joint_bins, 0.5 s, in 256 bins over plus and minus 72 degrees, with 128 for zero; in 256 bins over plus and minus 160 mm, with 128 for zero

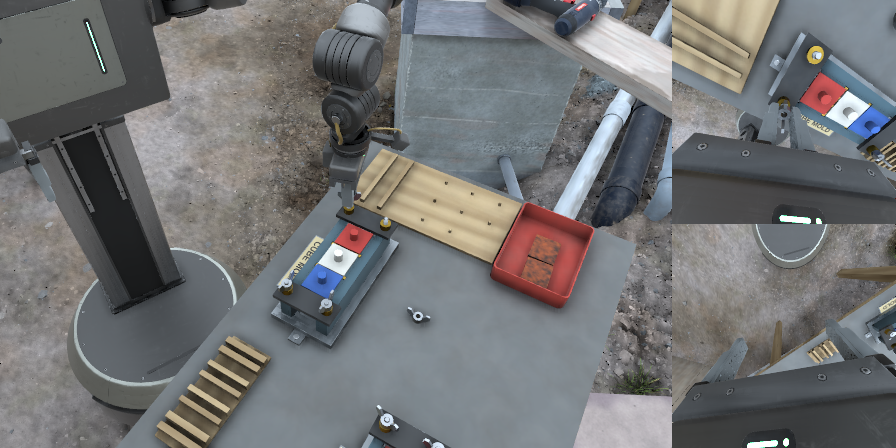R joints 142 20 -113 133 -53 33 -156, 361 -136 1138, 0 0 -100, 0 100 0, 110. L joints 111 54 -120 119 -74 4 16, 448 378 955, 2 1 -100, 70 -71 1, 17. Torso joints 745. Base. Camera 1036 -23 1716, -54 35 -76, 53 85 1

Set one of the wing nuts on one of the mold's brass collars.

128 128 128 128 128 128 128 255 126 128 128 128 129 125 125 1 128 128 128 128
